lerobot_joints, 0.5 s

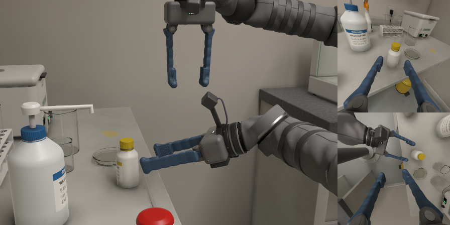R joints 100 10 -77 75 -135 135 97, 550 10 231, 0 0 -100, 98 18 0, 53. L joints 67 42 -91 120 17 -72 -75, 621 71 74, 89 -30 -34, -31 -95 0, 65. Camera 600 792 384, -1 -96 -28, -100 1 0
{"right_j1.pos": 99.8, "right_j2.pos": 9.5, "right_j3.pos": -77.4, "right_j4.pos": 75.2, "right_j5.pos": -134.5, "right_j6.pos": 135.0, "right_j7.pos": 96.8, "right_grip.pos": 43, "left_j1.pos": 67.0, "left_j2.pos": 42.1, "left_j3.pos": -90.6, "left_j4.pos": 120.2, "left_j5.pos": 17.1, "left_j6.pos": -71.7, "left_j7.pos": -75.3, "left_grip.pos": 53}

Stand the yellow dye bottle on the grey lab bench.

{"right_j1.pos": 99.8, "right_j2.pos": 9.5, "right_j3.pos": -77.4, "right_j4.pos": 75.2, "right_j5.pos": -134.5, "right_j6.pos": 135.0, "right_j7.pos": 96.8, "right_grip.pos": 43, "left_j1.pos": 69.3, "left_j2.pos": 45.4, "left_j3.pos": -90.1, "left_j4.pos": 127.9, "left_j5.pos": 21.8, "left_j6.pos": -77.1, "left_j7.pos": -74.5, "left_grip.pos": 53}
